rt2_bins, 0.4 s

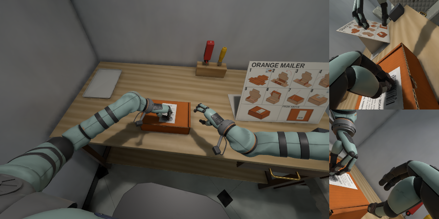R 468 -44 152, 46 45 -77, 54 54 64, 36, tips 12 15 105, 18 63 106, 3 64 105. L 475 95 81, 11 -26 -96, -38 88 -28, 0, tips 12 -39 102, 18 -41 105, 4 -39 103. Base. Head 13 48. Camera 117 17 641, 58 15 -80, 22 -98 -2

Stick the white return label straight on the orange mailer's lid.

0 128 129 129 128 128 128 140 128 128 128 128 128 128 128 128 128 128 128 128 128 128 128 255 128 128 128 128 128 128 128 128 128 128 128 128 128 128
